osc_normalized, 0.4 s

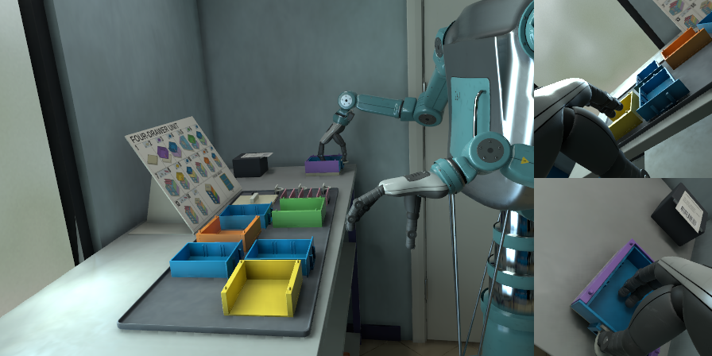R 363 -591 847, -23 6 -97, 94 -23 -24, 51, tips 17 19 124, 21 88 126, 4 82 126. L 388 243 883, 42 0 -91, -91 0 -42, 96, tips 15 12 123, 21 -106 124, 4 -106 125. Base. Camera 550 993 1184, 5 -97 -23, -100 -2 -9

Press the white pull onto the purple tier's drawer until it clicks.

[0.051, 0.185, 0.189, -0.013, -0.023, 0.153, -0.82, -0.015, -0.199, 0.004, 0.000, 0.101, -0.006, 0.000, 0.128, -0.004, 0.000, 0.000, 0.000, 0.000, 0.000, 0.000, -1.00, 0.000, 0.000, 0.000, 0.000, 0.000, 0.000, 0.000, 0.000, 0.000, 0.000, 0.000, 0.000]
